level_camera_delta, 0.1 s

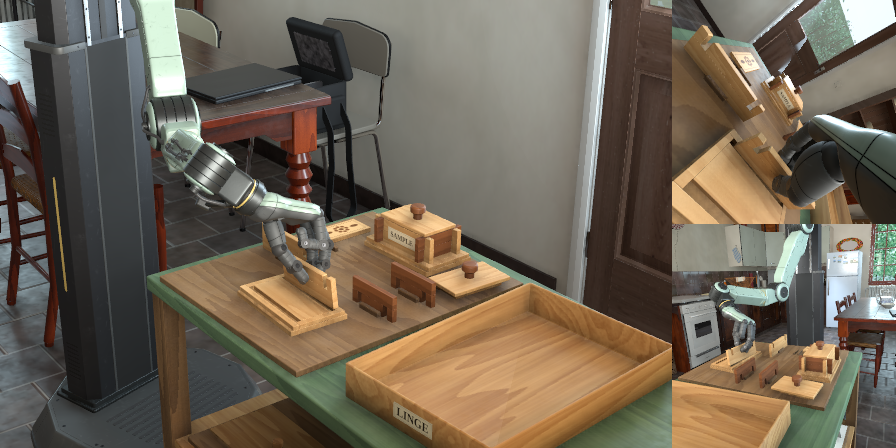R -48 837 1740, 32 91 -26, 80 -11 59, 4, tips 19 43 148, 31 66 150, 8 66 150, -13 52 68. Base. Camera 913, 0 39 92, 100 0 0

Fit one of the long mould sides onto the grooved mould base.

R497501502499500500496t503524490i498488495m499487494r500500500 B500500500
